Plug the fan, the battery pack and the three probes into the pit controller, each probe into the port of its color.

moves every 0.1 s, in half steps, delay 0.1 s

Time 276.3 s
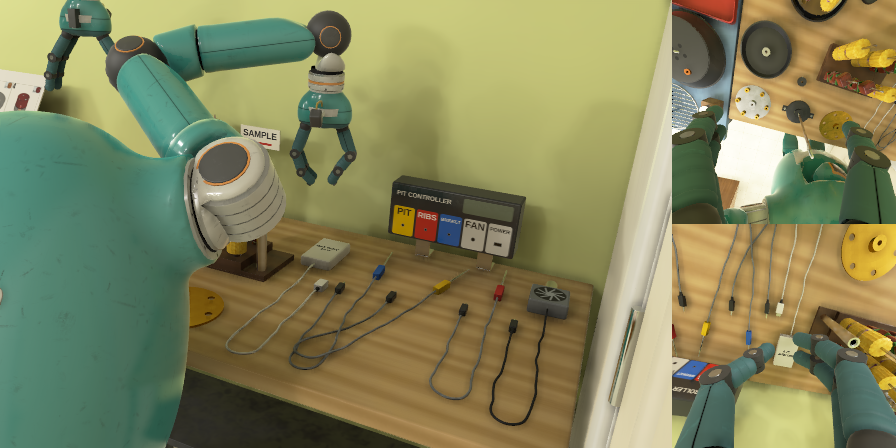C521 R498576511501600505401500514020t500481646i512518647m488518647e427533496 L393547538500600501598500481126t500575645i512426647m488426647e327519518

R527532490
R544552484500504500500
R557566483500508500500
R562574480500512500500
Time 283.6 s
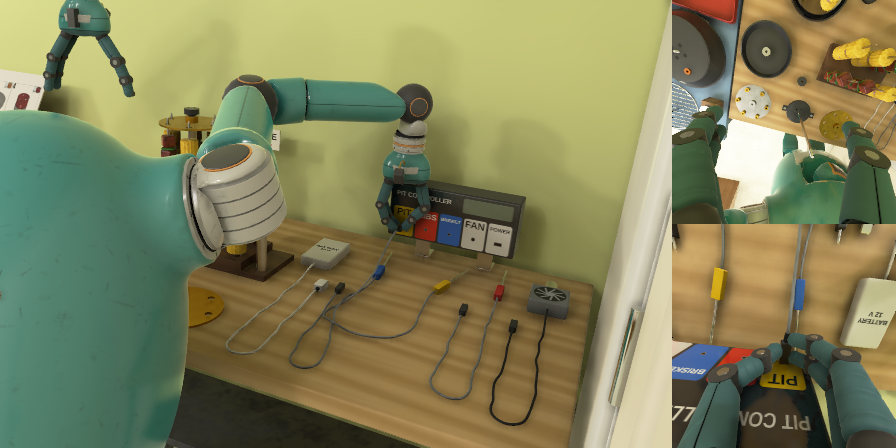C521 R538606538500600501403500525004t500490644i512512646m488512646e467548515 L392547537500600501598500481126t500575645i512426647m488426647e327518518

hold
hold
hold
R506500511
R503500506
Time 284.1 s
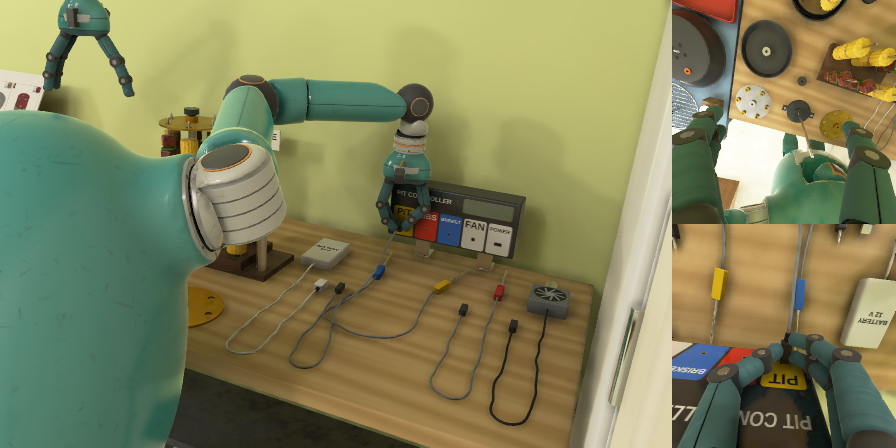C521 R538606538500600501403500525004t500491644i512513646m488512647e468548515 L392547537500600501598500481126t500575645i512426647m488426647e327518518

R500500500
R497500497
hold
R499500499t500520489i500483492m500481491
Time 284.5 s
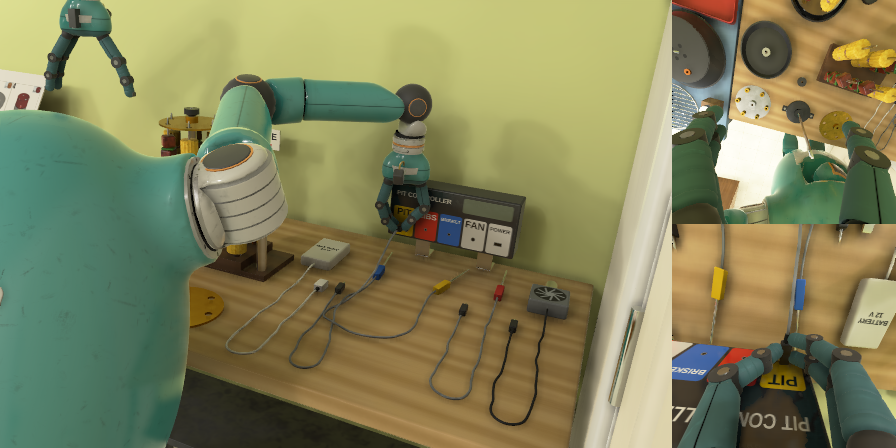C521 R538606537501600502403501525004t500491644i512512646m488512646e466548515 L393547538500600501598500481126t500575645i512426647m488426647e327518518

hold
Rt500521488i500482492m500480491
Rt500522487i500481491m500479490
hold
Rt500522488i500482492
Rt500515492i500487494m500485493
R500500500t500502499i500497499m500497498
Rt500492501i500505501m500505500
R500498497t500491501i500506501m500507500
R499488496t500491501i500506501m500507500
R493476490t500495501m500504500
